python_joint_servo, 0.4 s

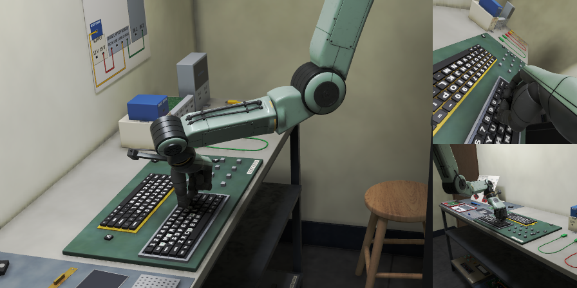R joints -38 13 73 -32 -107 120, 480 166 33, 1 -1 -100, 7 -100 1, 3, tips 23 39 129, 25 69 131, 8 54 76, -14 51 67. Torso joints 841. Camera -204 1417 782, 40 -83 -39, -91 -41 -7
arm.servo_j([-0.663, 0.235, 1.276, -0.560, -1.861, 2.096])
arm.gripper.move(0.003)
arm.move_thumb(0.023, 0.039, 0.129)
arm.move_index(0.025, 0.069, 0.131)
arm.move_middle(0.008, 0.054, 0.076)
arm.move_ring(-0.014, 0.051, 0.067)
torso.move(0.841)

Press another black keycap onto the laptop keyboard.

arm.servo_j([-0.658, 0.237, 1.268, -0.551, -1.854, 2.094])
arm.gripper.move(0.000)
arm.move_thumb(0.024, 0.045, 0.126)
arm.move_index(0.025, 0.063, 0.128)
arm.move_ring(-0.014, 0.051, 0.068)
